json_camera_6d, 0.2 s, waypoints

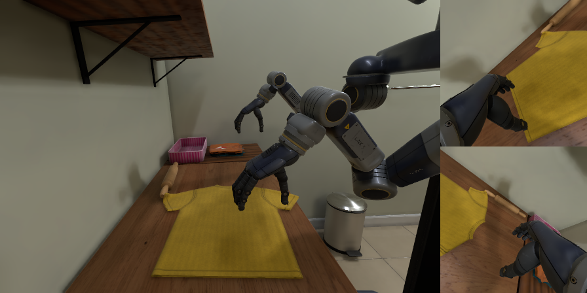R 132 -74 902, 5 96 27, -99 3 10, 83, tips 15 -2 125, 21 95 126, 4 96 125, -12 96 122, -28 97 106. L 98 122 466, 6 96 26, 100 -4 -7, 83, tips 15 2 125, 21 -95 126, 4 -96 125, -12 -96 122, -28 -97 106. Base. Camera 394, -5 -96 -27
{"right": {"position": [0.132, -0.074, 0.902], "rotation": [-0.092, 0.269, -0.959, -0.994, 0.028, 0.103], "gripper": 0.083, "thumb": [0.015, -0.002, 0.125], "index": [0.021, 0.095, 0.126], "middle": [0.004, 0.096, 0.125], "ring": [-0.012, 0.096, 0.122], "little": [-0.028, 0.097, 0.106]}, "left": {"position": [0.098, 0.122, 0.466], "rotation": [0.055, -0.268, 0.962, 0.997, -0.039, -0.068], "gripper": 0.083, "thumb": [0.015, 0.002, 0.125], "index": [0.021, -0.095, 0.126], "middle": [0.004, -0.096, 0.125], "ring": [-0.012, -0.096, 0.122], "little": [-0.028, -0.097, 0.106]}, "base": [0.000, 0.000, 0.000]}

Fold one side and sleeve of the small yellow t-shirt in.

{"right": {"position": [0.154, -0.043, 0.846], "rotation": [-0.174, 0.270, -0.947, -0.983, 0.006, 0.182], "gripper": 0.048, "thumb": [0.015, 0.017, 0.124], "index": [0.021, 0.078, 0.126], "middle": [0.004, 0.077, 0.125], "ring": [-0.012, 0.078, 0.122], "little": [-0.027, 0.082, 0.109]}, "left": {"position": [0.107, 0.142, 0.463], "rotation": [0.055, -0.268, 0.962, 0.997, -0.038, -0.068], "gripper": 0.048, "thumb": [0.015, -0.017, 0.124], "index": [0.021, -0.078, 0.126], "middle": [0.004, -0.077, 0.125], "ring": [-0.012, -0.077, 0.122], "little": [-0.027, -0.082, 0.109]}, "base": [0.000, 0.000, 0.000]}
